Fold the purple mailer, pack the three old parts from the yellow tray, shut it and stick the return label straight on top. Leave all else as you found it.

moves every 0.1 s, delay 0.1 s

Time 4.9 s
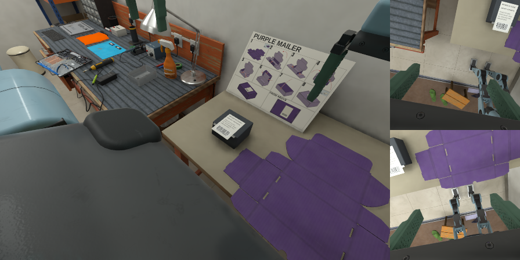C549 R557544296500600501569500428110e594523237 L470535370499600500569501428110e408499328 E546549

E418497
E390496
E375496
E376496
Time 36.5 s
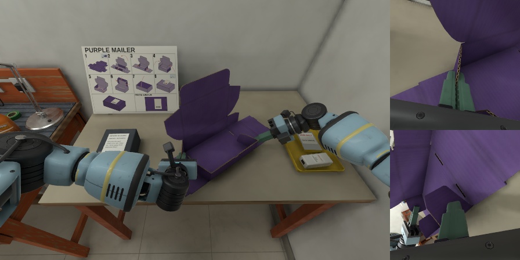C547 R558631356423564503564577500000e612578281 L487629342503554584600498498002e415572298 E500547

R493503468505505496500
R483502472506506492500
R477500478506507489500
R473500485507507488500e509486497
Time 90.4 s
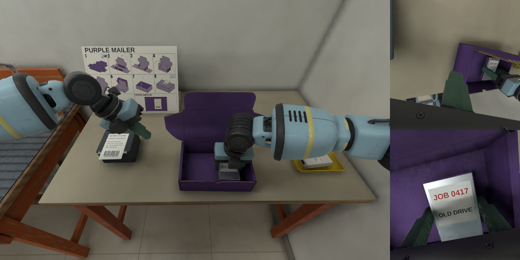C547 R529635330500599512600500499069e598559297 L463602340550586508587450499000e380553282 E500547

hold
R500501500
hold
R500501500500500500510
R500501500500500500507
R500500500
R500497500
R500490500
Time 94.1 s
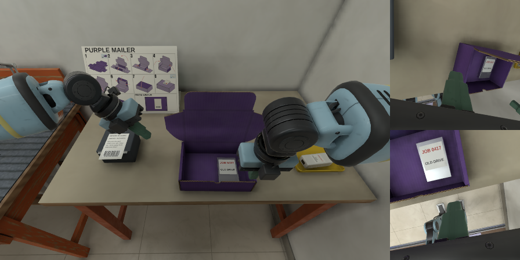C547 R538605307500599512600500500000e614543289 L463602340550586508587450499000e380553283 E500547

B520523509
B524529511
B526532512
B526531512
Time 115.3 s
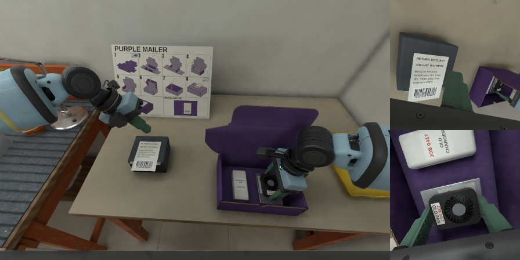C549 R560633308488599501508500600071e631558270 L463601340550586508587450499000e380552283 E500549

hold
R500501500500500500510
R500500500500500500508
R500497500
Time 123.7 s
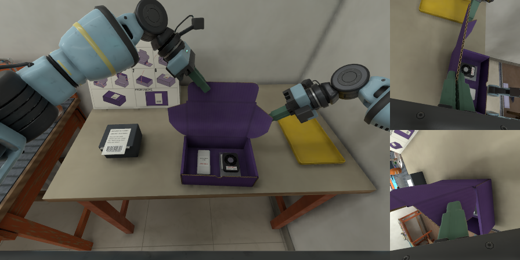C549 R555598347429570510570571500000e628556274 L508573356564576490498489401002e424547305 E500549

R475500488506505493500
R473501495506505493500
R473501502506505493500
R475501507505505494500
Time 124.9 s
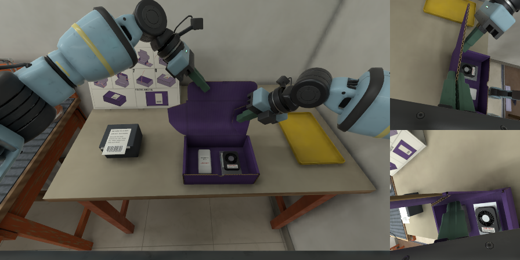C549 R535599350447578533583556500000e623550281 L508574357564576493501490400002e423548305 E500549

hold
R505499488497498503500
R511497473494496506500
R517496463494495507500
R519494461495494506500
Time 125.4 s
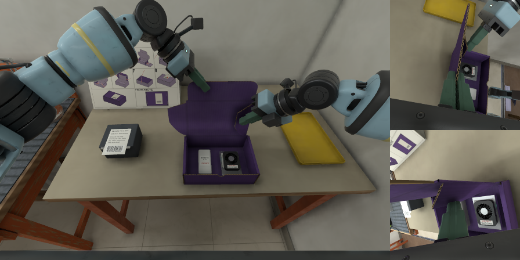C549 R537598344443577529580560500000e626551277 L508574357564576493501490401002e423547305 E500549

R524485472499493503500
R528475486503490500510 L500503500500501500524
R526473494508484499506 L500502500
R521476498512479499508e506492490 L497500500
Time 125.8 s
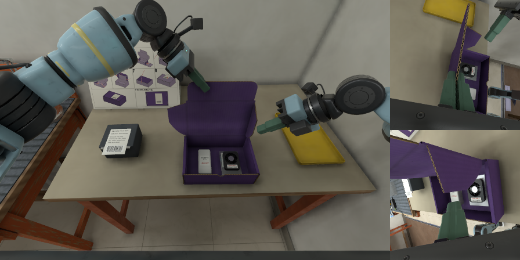C549 R547592332437575521577563507002e635550265 L508574357564576493500490401007e423548305 E500549

R516478505514477498500 L479496499
R511479513515477498508 L459496498e467499492
R505483520515476498500 L448497498e460500489
R502487524514476498507 L450499499498498500500e464501488
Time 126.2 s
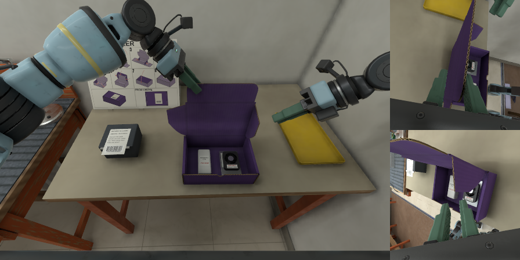C549 R555582334433573515570556544017e636548263 L499573356564576492500490400026e415548303 E500549

R501489525514477498500 L463501500492492500500
R500488526515477498507 L476502502486485499500
R498490525515477498500 L482507503483481499500
R495490525515477497508 L484509505482480499494
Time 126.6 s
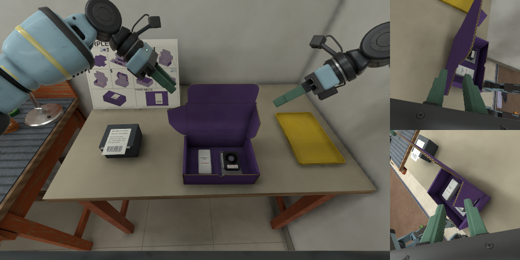C549 R556576345431573506550541576031e629548274 L483573356566575492512479403026e404549299 E500549

R488491521515477497500 L486511506482481499500
R481494516515477498505 L487513507482481499490
R476498509514477498500e476495521 L490514507482481499500
R471500504513478498500 L492515507483480499496
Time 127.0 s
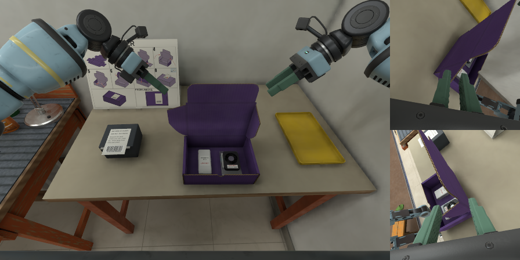C549 R551572354433574498521521596044e618548285 L477577358569572492538455419015e401551297 E500549

R462501501509486498500 L495517506483480499500
R453503500504494499500 L498518505482480499497e497504498
R448502500 L502518504482481499500
R451502499 L503516503484482500500
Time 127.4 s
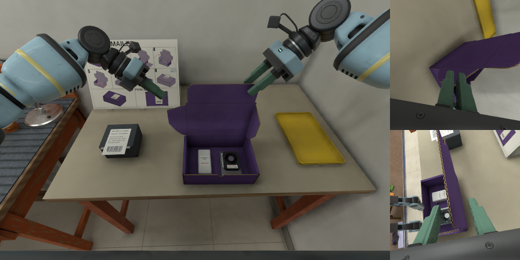C549 R535573355436576494499508600044e608547293 L474585361572569495557436449006e399554296 E500549

R469502499 L503511501490489500500
Re497497502
L501500500
L501500500500500500500
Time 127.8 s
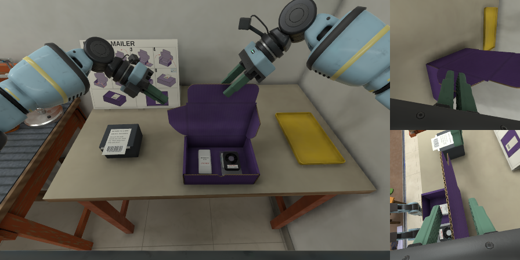C549 R521573354436577494499508600044e602546297 L475589362573568497564429470006e399556296 E500549

R496499500 L501500501499498500494
R477501500 L503507501493492499500
R461502500500500500480 L507515500487485499500
R469502502 L511523500486484499500
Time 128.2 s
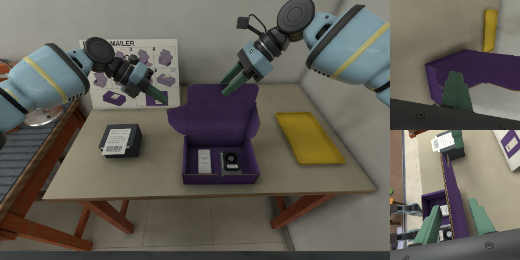C549 R517573355436576494499507600044e599546298 L476590362574568498565428476000e399556296 E500549

R489500503498500500460 L512525500489488500500
R501500504498501500472 L509517500494493500500
R502500504498500500500 L504506500
L500501500500500500500
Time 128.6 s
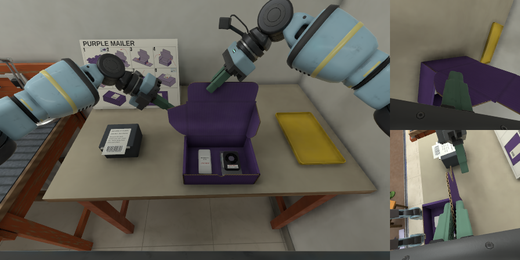C549 R509574355436576493499509600002e593546301 L480599362574567500567426500000e400560295 E500549

L499500498e498496499
R500502500500500500500 L500498487
R500503500 L500497475
L501497470502498500500
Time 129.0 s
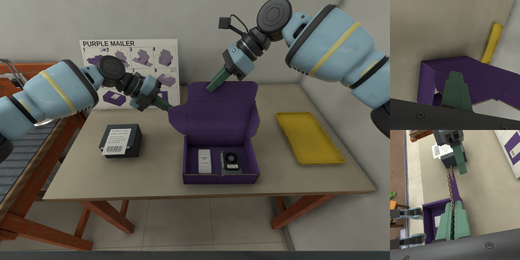C549 R509574356436576491499511599002e592546301 L480599360574567501567426500000e398559295 E500549

L504497472504496501500
L510497475505495503500
L516497477505494505500
L522498482505494507500e501481504
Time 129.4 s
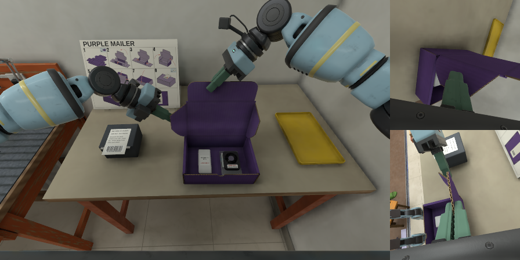C549 R510574356436576491499511599002e592546301 L483598348572568509569427500000e389558289 E500549

L525499488506495507500e510480510
L527499495506496507500
L527500501506495506500
L524500508506495506500
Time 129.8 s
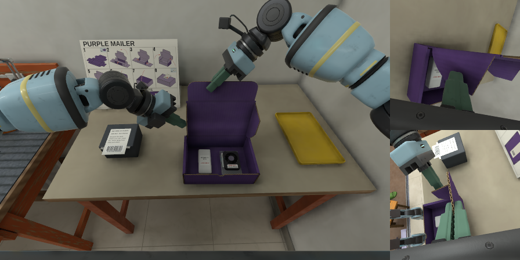C549 R510574356436576491499511599002e592546301 L492597343564574521576435500000e392550292 E500549

L521501511505496506500
L517501514505497505500
L513501515505497504500
L508501513503498503500
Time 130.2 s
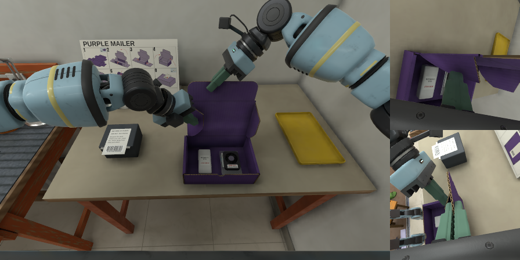C549 R510574356436576492499511599002e592546301 L500598347555577531581442501000e401547298 E500549

L505501510
L503500506501500501500
hold
L499500503
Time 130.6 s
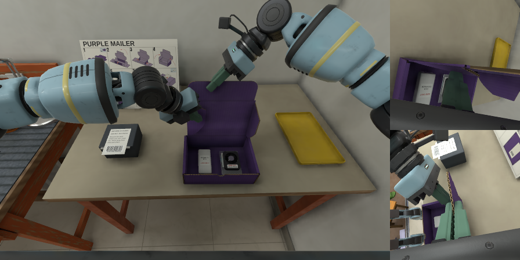C549 R510574357436576492499510600002e592546301 L503598350553578534583444500000e405547299 E500549

hold
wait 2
L495498489497501497500e489498495
L490497474494504494500e477500489
L485496464494505493500e469503484
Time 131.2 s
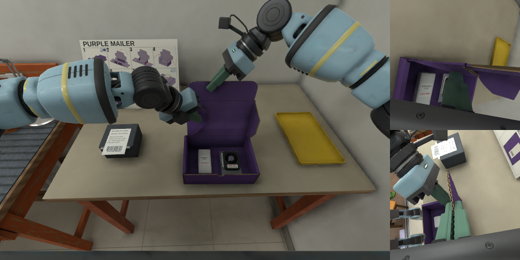C549 R509574356436576492499510599002e592546301 L502598349554578532582443501000e403546299 E500549

L479497462494505494500e465505480
L466503475495504495500e462507475
R500503499501500500500 L455510492497503495500e461510471
R500502496509500500500 L454515508497503494500
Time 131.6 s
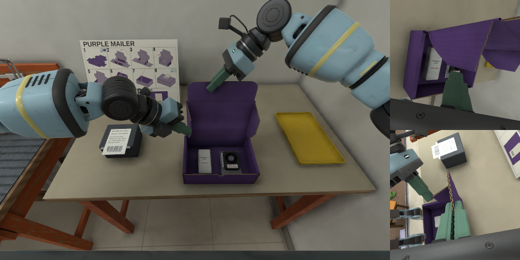C549 R509574356436576492499510599002e592546301 L492597335563575522576436500000e389549290 E500549

R501501491519500500500 L462518520496504492500
R501502487526500500500e536499483 L480518534495505491500
R501503486529501499500 L497520544495506492500
R501505486530501499500 L510522545495506492500
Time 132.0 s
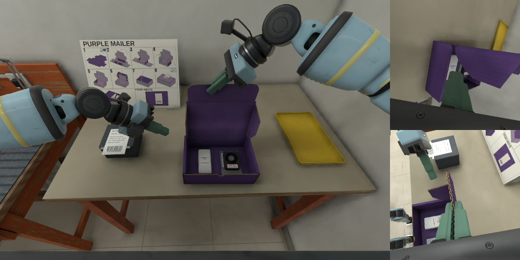C549 R510574353435576510499486599002e602547297 L477604342572568514569427500000e382557283 E500549

R502506486530500499500 L516525540496505492500
R502508486530500499500 L524530526496504492500
R501509487529500499500 L532535511497504493500
R501510487528499499500 L536538502498502496500
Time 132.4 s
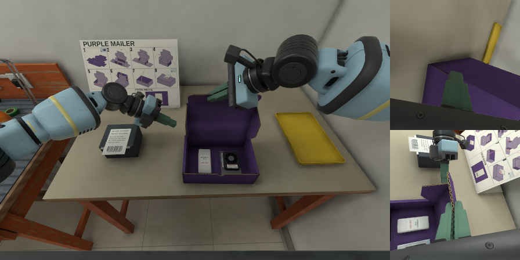C549 R510575346436564542500445584002e614548289 L483615358581559503559419500000e399570292 E500549

R500511488527499499500e510541485 L536537500e534518506
R500512489527499500500e505556481 L526527499
R500513490528499500500e503554478 L512512499
R500513491528499499500e503546476
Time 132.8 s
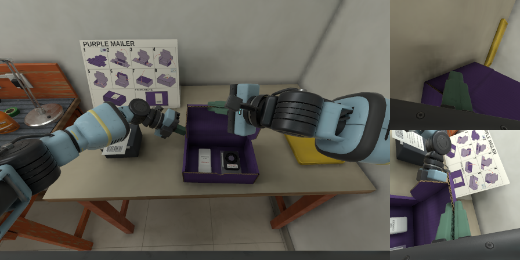C549 R510578341436541565501416554002e618565282 L497629359583556500556417501000e413579295 E500549

R500513491527499499500
R500511493521499499500 L500501501
hold
R500504500 L500500500
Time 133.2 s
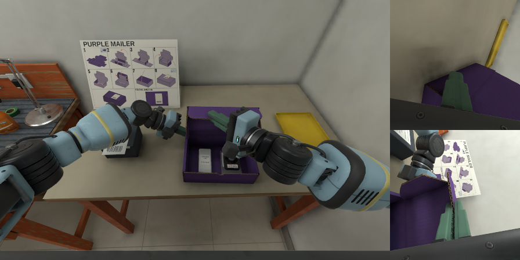C549 R510582337436513576501401517002e618583272 L497630359583556501556417500000e414579295 E500549

hold
hold
hold
R498513491499503499520 L502500497500501500500
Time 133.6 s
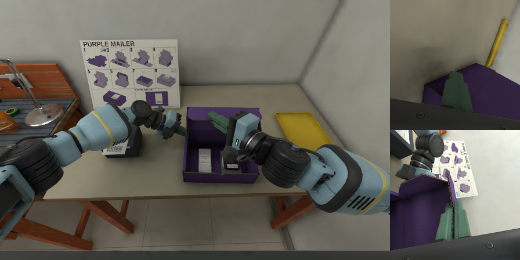C549 R510582337436512576500401515002e618584272 L497630359583556501556417500000e414579295 E500549

R496524482497506499540 L503500494500502500500
R496530478492507499500 L504500492500502500500
R496530477487507498531 L503500493500502500500
R497533476483507498500 L502501496
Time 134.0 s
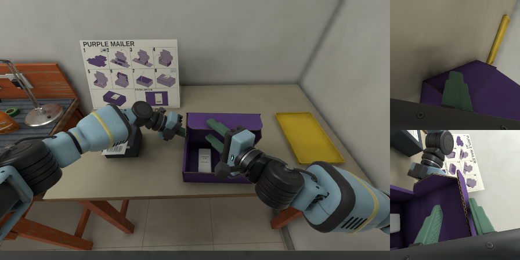C549 R509590329443517580501402522051e615591269 L499630356583556499556417499000e413579295 E500549

R498533475480506498511
R498533476479506497500
R498530477479506496500e487507507
R498527480481506496500
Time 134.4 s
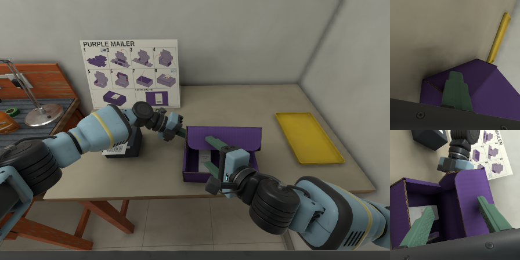C549 R508602319451539578502411546071e611596268 L499630356583556498556417499000e413579294 E500549

R499523484484505496500
R499522487487505495500
R499521490490505495500
R500514495493503497500
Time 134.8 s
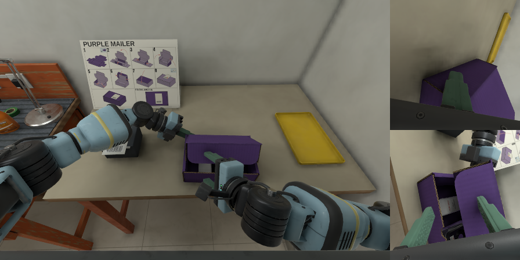C549 R508611312460557572502422562070e605600270 L499630356583556498556417499000e413579294 E500549

R500507500
hold
hold
R499508501498501499500
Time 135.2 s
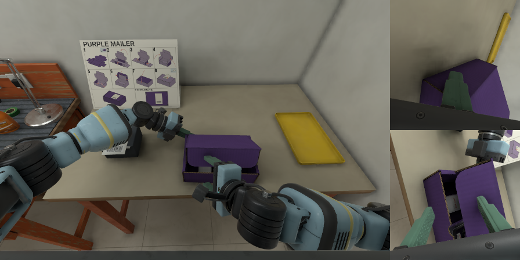C549 R508613311462559571502424565070e603601270 L499630356583556498556417499000e413579294 E500549

R498512500497501498500
R498515499
R498516499498500499500
R498517499
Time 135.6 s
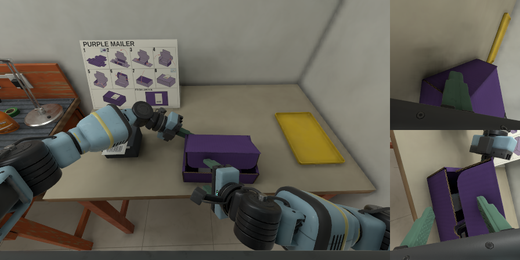C549 R507616310464561571502425566070e602602269 L499630356583556498556417499000e413579294 E500549

R499516499
R499515499
R499514500
R499513500
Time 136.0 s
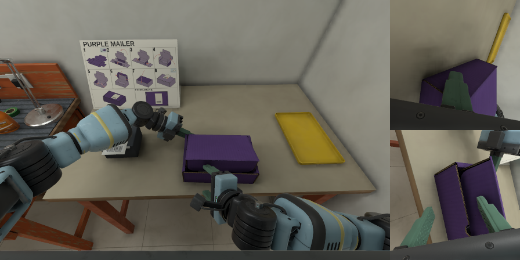C549 R507622308464561570502425566070e602604266 L499630356583556498556417499000e413579294 E500549

R499512500
R499508501
hold
R499502502
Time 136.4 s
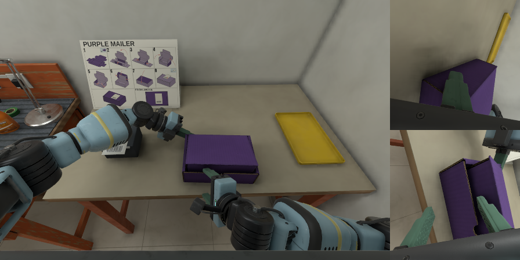C549 R507626308464562570502425566070e603605264 L499630356583556498556417499000e413579294 E500549

hold
L500498500
L498483508
L496465515501501500500
L499459509506506501500
L505464496511513504500e496476508
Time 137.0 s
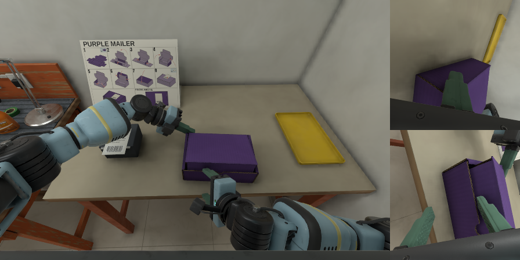C549 R507626308464562570502425567070e603605264 L498622359583556498556417498000e413576296 E500549

Re500498503 L510472486518519506500e497478507
L511480480522523506500e498482505
L512487477524525507500
L513490475524526507500
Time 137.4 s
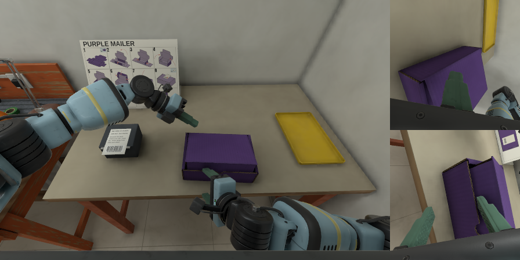C549 R507626308464562570502425567070e603605265 L501609354577563492557426464000e412567299 E500549

L514491474524526507500
L514492474524526507500
L514492475524525507500
L514492475524525507500e504481505
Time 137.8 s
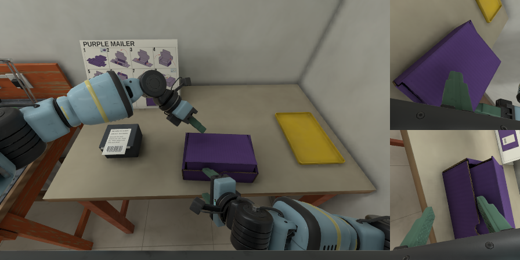C549 R507626308464562570501425567070e603605265 L507606343565575489540453422000e412561300 E500549

L513494475524525507500
L512498475523525507500
L509511474518520506500
L506523474512513504500
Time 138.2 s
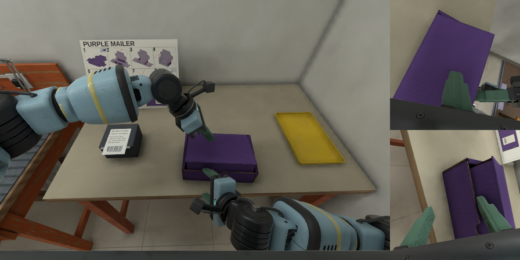C549 R507626308464562570501425567070e603605265 L513603332554584495509489401000e414554302 E500549

L503525482506506502500
R500500499 L501520491
R500499492 L500516496e500505499
R500495486499500501494 L500514498
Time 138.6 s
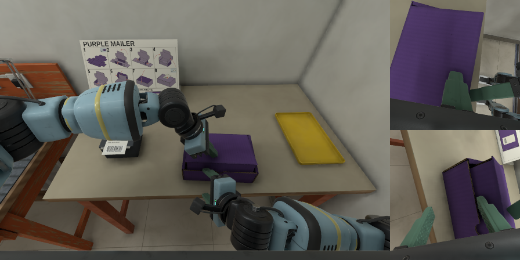C549 R507626308464562570501426567070e603605264 L515612325550587499497501400000e415557302 E500549

R505490486494500502500 L500512499
R511485491488500502494 L500512499
R515483496485499502500 L500513500
R516483499485498503495 L500513500
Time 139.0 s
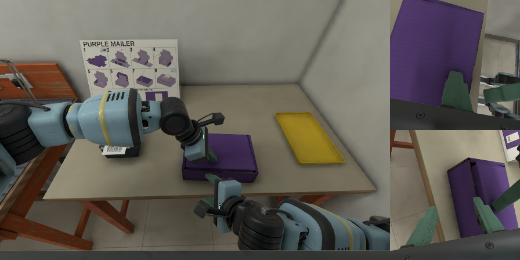C549 R510622303463567564503432573058e605604264 L514618324550587499498500400000e415560301 E500549

R516484502485499503500 L500508500
R517486505485499503494 L500499500
R517489508485499503500 L499480500
R517490511485499503495 L495460500501500500500e492477502
